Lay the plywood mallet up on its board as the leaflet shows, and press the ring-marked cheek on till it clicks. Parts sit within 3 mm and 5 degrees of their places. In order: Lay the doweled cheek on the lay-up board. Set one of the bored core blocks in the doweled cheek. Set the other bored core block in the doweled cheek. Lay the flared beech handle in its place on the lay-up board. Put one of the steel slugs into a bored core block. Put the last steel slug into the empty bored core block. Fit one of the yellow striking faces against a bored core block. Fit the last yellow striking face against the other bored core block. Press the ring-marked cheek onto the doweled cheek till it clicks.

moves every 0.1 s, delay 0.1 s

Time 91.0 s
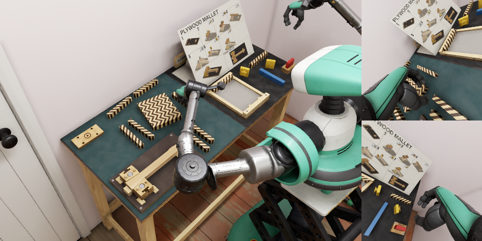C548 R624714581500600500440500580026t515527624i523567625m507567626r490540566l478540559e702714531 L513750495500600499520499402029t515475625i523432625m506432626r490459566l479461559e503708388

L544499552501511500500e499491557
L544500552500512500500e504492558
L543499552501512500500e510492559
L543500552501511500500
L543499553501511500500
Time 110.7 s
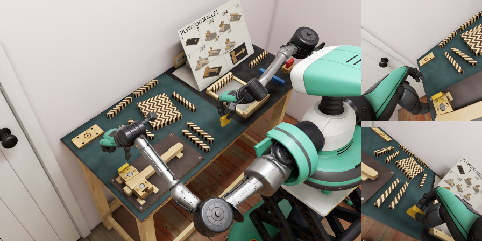C548 R543747476501600500433501574009t516532624i524557625m507556626r490542556l478542551e617697523 L445739430498600499575501434065t515493624i524413625m506413625r490460566l478461560e519717356

hold
hold
hold
B500501500
B499505500
B498511500
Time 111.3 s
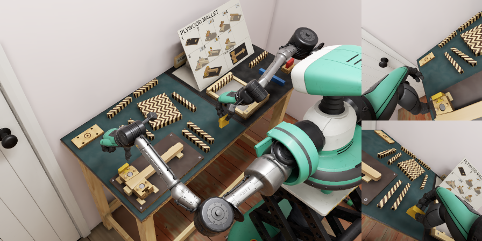C548 R542747475500600500432500573009t516532624i523557625m507556626r490542556l478542551e616697522 L445739430498600499575501434065t515493624i524413625m506413625r490460566l478461560e519717355

B498518500
B497524500
B496529500
B495534500
R500499499 B495538500
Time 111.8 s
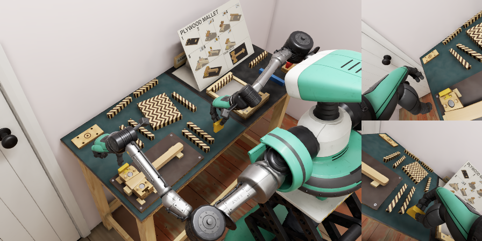C548 R534747468500600500432500573009t516532624i523557625m507556626r490542556l478542551e608697514 L438739423498600499575501434065t515493624i524413625m506413625r490460566l478461560e511717348

B494542500
B493545500
B493548500
B493551500
B493552499
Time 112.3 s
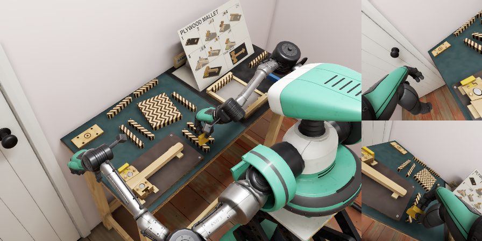C548 R518747451500600500432500573009t516532624i523557625m507556626r490542556l478542551e592696498 L422739407498600499575501434065t515493624i524413625m506413625r490460566l478461560e495717332

B492553499
B492553500
B493553500
B493551500
B493549500
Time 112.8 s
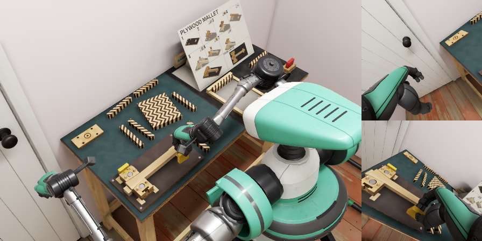C548 R498747431500600500432500574009t516532624i523557625m507556626r490542556l478542551e572696478 L401739387498600499575501434065t515493624i524413625m506413625r490460566l478461560e474717312

B493546500
B494543500
B494540500
B495536500
B496530500
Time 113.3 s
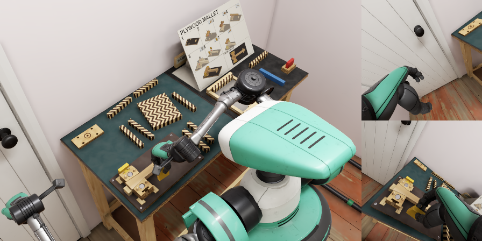C548 R480747414500600500432500574009t516532624i523557625m507556626r490542556l478542551e554696461 L384739369498600499575501434065t515493624i524413625m506413625r490460566l478461560e457717295

B497525500
L502498502500500500500 B497519500
B498513500
B499507500
hold
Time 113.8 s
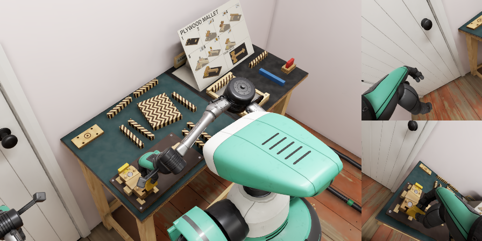C548 R471747405500600500432500574009t516532624i523557625m507556626r490542556l478542551e545696452 L375739360498600500575501434065t515493624i524413625m506413625r490460566l478461560e448717286

L501499501
hold
hold
hold
R498501498500498500500
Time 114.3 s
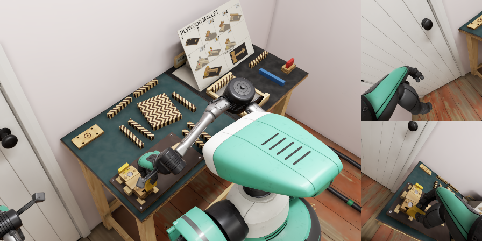C548 R471747405500600500432500574009t516532624i523557625m507556626r490542556l478542551e545696451 L375739360498600499575501434065t515493624i524413625m506413625r490460566l478461560e448717285

R497503496501496500500
R495508495501495500500
R495511494501495500500i499495498m499491496r500501500
R497510496
R499507498
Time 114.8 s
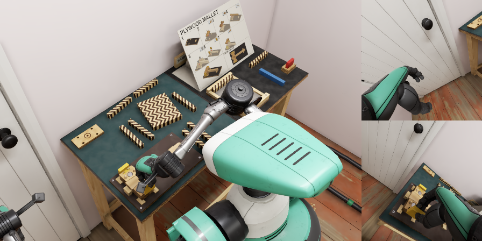C548 R469750403500600501428500569009t516532624i523557625m507556626r490542556l478542551e544698451 L374739360498600499575501434065t515493624i524413625m506413625r490460566l478461560e448717285

hold
hold
hold
R500500501499499500500
R500500502499498499500
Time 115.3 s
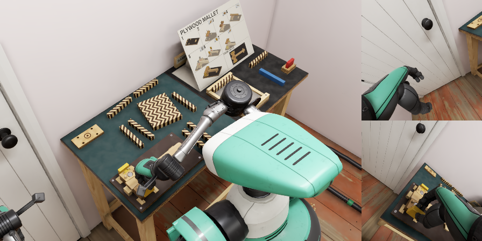C548 R469752402500600501427499568010t516532624i523557625m507556626r490543556l478542551e543698450 L374739360498600499575501434065t515493624i524413625m506413625r490460566l478461560e448717285

R500499502499497499500
R500499501498498499500
R500503500
R500507501
R499508500
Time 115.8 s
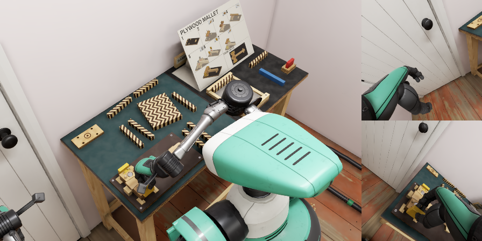C548 R469753403502600499425502566010t516532624i523557625m507556626r490543556l478542551e544699452 L374739360498600499575501434065t515493624i524413625m506413625r490460566l478461560e448717285

R499507499
R500505500
R500503501
R500503502
R500503503
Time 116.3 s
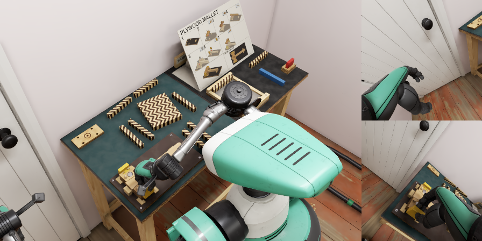C548 R468756403502600499425502566010t516532624i523557625m507556626r490543556l478542551e544701452 L374739360498600499575501434065t515493624i524413625m506413625r490460566l478461560e448717285

R500504502499500499500
R500503500
R500502500499500499500
hold
hold
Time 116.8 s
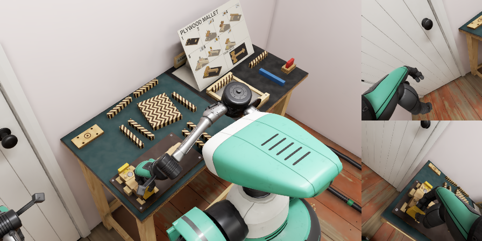C548 R468758404503600497425504566009t516532624i523557625m507556626r490543556l478542551e544702452 L374739360498600499575501434065t515493624i524413625m506413625r490460566l478461560e448717285

hold
R501500499
R501502499501500500500
R501504499
R501504499501500500500
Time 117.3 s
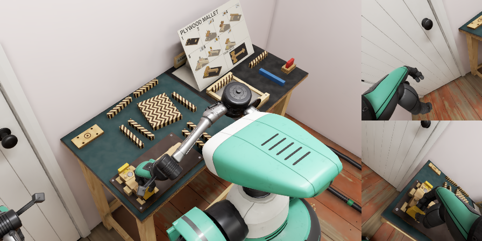C548 R468759403503600498425504566009t516532624i523557625m507556626r490543556l478542551e544702452 L374739360498600499575501434065t515493624i524413625m506413625r490460566l478461560e448717285

R501505499502500502500
R502506499503500503500
R502505499503500503500
R501503499
R500501500
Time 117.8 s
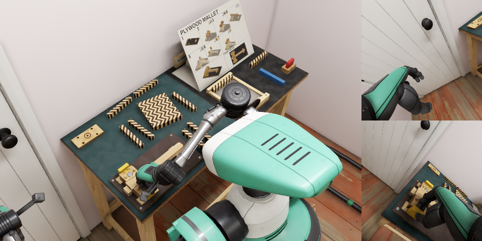C548 R469761403500600502425499566010t516532624i523557625m507556626r490543556l478542551e543702452 L374739360498600499575501434065t515493624i524413625m506413625r490460566l478461560e448717285

hold
hold
R501501500t500507498i500498499m499495498 L502499507
Rt501500500i500499500m500499500 L504499516
Rt500499500i500501500m500501500 L508500532500501500500
R500500501t500499500i500502500m500502500 L511500545
